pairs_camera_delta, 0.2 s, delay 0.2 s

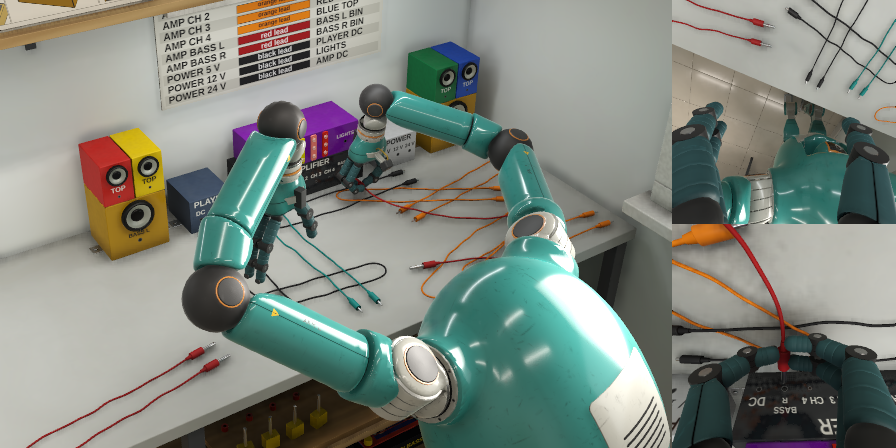R 56 -82 2271, -12 74 66, -81 31 -50, 5, tips 0 -13 129, 12 9 129, -12 11 131. L -86 44 1671, -2 83 56, 59 -44 67, 126, tips 0 75 145, 12 -74 147, -12 -74 147. Base. Camera 1231, 2 -83 -56

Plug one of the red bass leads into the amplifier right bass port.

R: position x=-1 y=+1 z=+1 rotation rx=+0.2 ry=-0.2 rz=+0.1 grip=-5 thumb thumb_x=+0 thumb_y=+12 thumb_z=-9 index index_x=+0 index_y=-9 index_z=-6 middle middle_x=+0 middle_y=-12 middle_z=-7 | L: position x=+0 y=+0 z=+0 | base forward=+0 left=+0 turn_left=+0.0
